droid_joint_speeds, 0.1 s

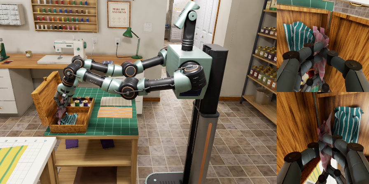R joints 68 -15 38 -2 -83 -165, 764 -45 1011, 38 15 -91, -92 7 -37, 0, tips 0 -5 147, 12 7 148, -12 7 147. L joints 68 -16 40 -4 -84 -165, 763 48 1010, 38 -13 -91, 92 7 38, 0, tips 0 4 146, 12 -7 148, -12 -6 147. Torso joints 700. Base. Camera 411 1182 1582, -7 -92 -40, -100 6 3

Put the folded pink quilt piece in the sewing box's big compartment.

[-0.15, -0.02, 0.11, -0.06, -0.08, 0.00, 1.00, 0.000, 0.000, 0.000, 0.000, 0.000, 0.000, 0.000, 0.000, 0.000, -0.16, -0.04, 0.14, -0.11, -0.03, 0.09, 1.00, 0.000, 0.000, 0.000, 0.000, 0.000, 0.000, 0.000, 0.000, 0.000, 0.000, 0.000, 0.000, 0.00]
